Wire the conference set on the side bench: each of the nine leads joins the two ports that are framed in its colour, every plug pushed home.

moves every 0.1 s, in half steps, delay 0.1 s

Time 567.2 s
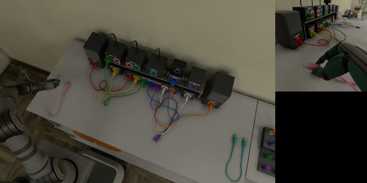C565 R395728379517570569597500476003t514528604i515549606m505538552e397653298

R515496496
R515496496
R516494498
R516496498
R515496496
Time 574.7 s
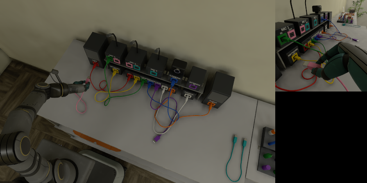C565 R439715369522570568595500469003t515527604i515548606m505538552e412642278

R515496496
R513496498
R513496498
R513496498
R516496498
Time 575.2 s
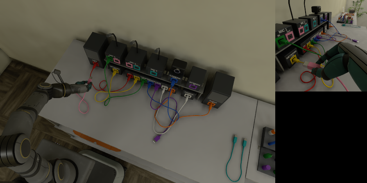C565 R441715368522570568595500469003t515527604i515548606m505538552e412642277

R516496498500502500500
R516494498
R515494496
R515496496
R515496496
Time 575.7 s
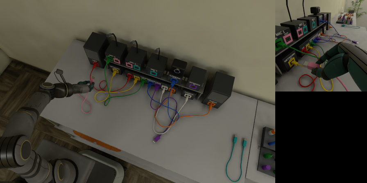C565 R445714368523570568595500468003t515527604i515548606m505538552e413642276

R513496498
R513496498
R515496496
R515496496
R515496496500502500500
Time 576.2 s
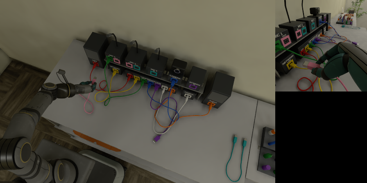C565 R447713367522570568595500468003t515527604i515548606m505538552e413642275

R513496498
R514496499
R516496498
R515496496
R515496496
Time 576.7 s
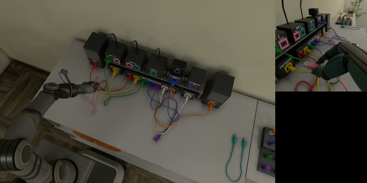C565 R451712366523570568595500468003t515527604i515548606m505538552e414642274

R513496498
R515496496
R515496496500502500500
R515496496
R514496499
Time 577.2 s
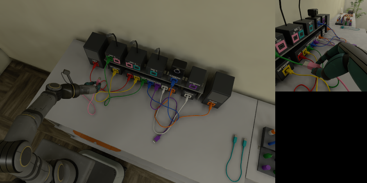C565 R453711365524570567594500467003t515527604i515548606m505538552e414641273

R514496499
R513496498
R515494496
R515494496
R515496496
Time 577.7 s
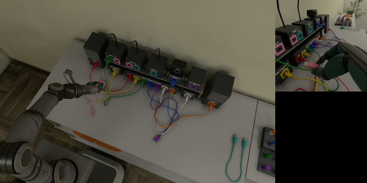C565 R456710365524570567594500467003t515527604i515548606m505538552e415641272

R513496498
R513496498500502500500
R515496496
R515496496
R516496498
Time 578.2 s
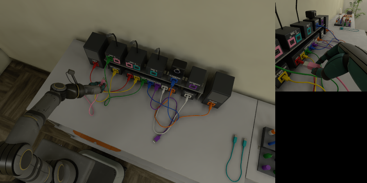C565 R459709364524570567594500466003t515527604i515548606m505538552e415641271

R514496499
R514496499t503515495
R513496498
R514496499
R516496501
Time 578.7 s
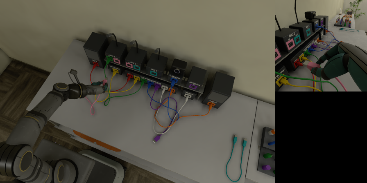C565 R462709364524570567594500466003t516527604i515548606m505538552e415641271

R514494502500502500500
R514494502
R512494503
R514496505
R514496505
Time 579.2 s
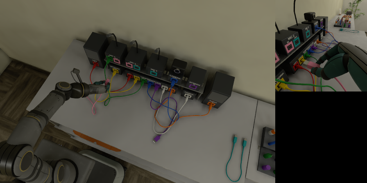C565 R465707364525570567594500465003t516527604i515548606m505538552e415641272

R515496504
R514494502
R514494502500502500500
R512494503
R510496507t500515495
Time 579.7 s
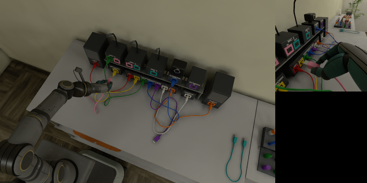C565 R468706365525570567594500465003t516527604i515548606m505538552e416641272

R507496512
R504496515
R502498513
R502498513
R505496514
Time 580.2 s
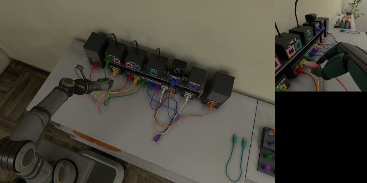C565 R469706368525570567593500464003t516527604i515548606m505538552e416642275

R505496514
R504496512501502502500
R502496513
R502496513
R504496515
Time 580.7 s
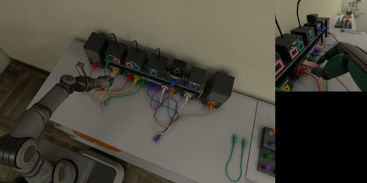C565 R469705371526570567593501464003t516527604i515548606m505538552e416642277

R505496514
R504498512
R502496513
R502498513
R501498514
